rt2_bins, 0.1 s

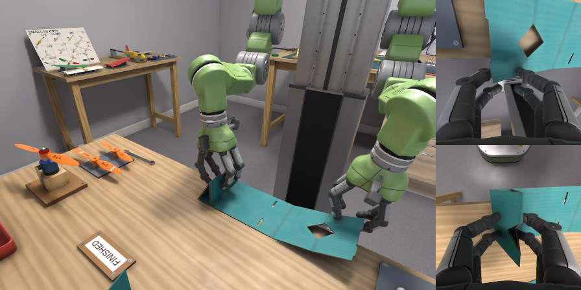R 494 -84 37, 1 15 -99, 3 99 15, 22, tips 19 -19 145, 18 19 144, -18 19 144, -18 -20 145. L 436 205 39, -7 -17 -98, -1 -98 17, 24, tips 18 19 146, 18 -21 147, -18 -19 147, -18 19 146. Base. Camera 920 199 418, -72 -50 -48, -57 82 1

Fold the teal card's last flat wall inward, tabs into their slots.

0 128 128 128 128 128 128 240 128 128 128 128 128 128 128 128 128 128 128 128 128 126 129 142 125 127 211 128 128 128 128 128 128 128 128 128 128 128 128 128 128 128
